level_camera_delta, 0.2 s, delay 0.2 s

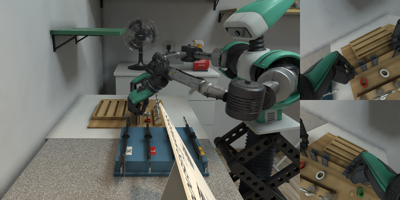R -49 362 1158, 1 97 -26, -100 0 -3, 2, tips 15 34 124, 16 58 125, 7 43 73, -10 40 66, -21 39 59. L -44 361 974, -1 97 26, 100 0 3, 3, tips 15 -33 124, 16 -58 126, 7 -44 74, -10 -40 66, -21 -39 59. Base. Camera 421, 1 30 95, 100 -2 0

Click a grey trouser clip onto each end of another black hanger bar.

R499488500500500500498t501512497i502490496m500500496r500500495l501501495 L500488500500500500497t501488497i503512495m500500495r500500495l501500497 B500500500
